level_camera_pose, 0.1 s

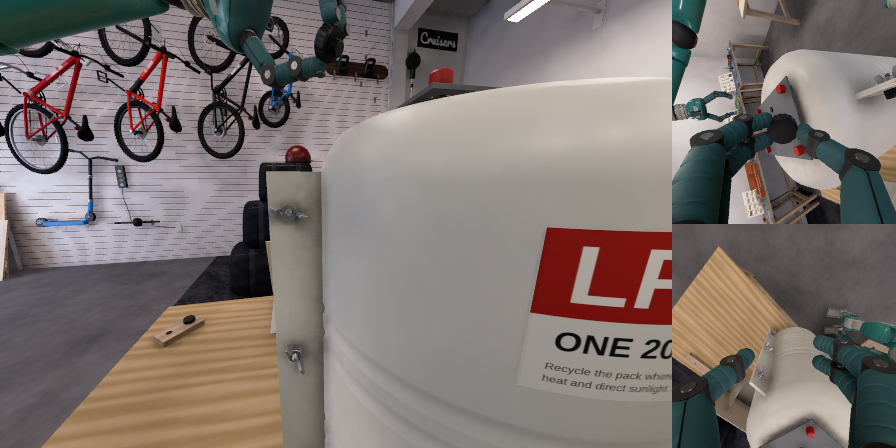R 447 -126 155, -1 100 1, -46 0 -89, 60, tips 0 -39 146, 12 38 146, -12 37 147. L -14 -128 250, 79 51 -34, -45 86 25, 21, tips 0 20 145, 12 -19 146, -12 -18 146. Base. Head 34 12. Camera 1062, 0 21 98, 100 0 0
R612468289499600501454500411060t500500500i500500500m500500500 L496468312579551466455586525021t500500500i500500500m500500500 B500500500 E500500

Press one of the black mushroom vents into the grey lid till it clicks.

R612468289499600501454501411060i500499500 L502466311576549458454587519007t500481492i500517493m500517494
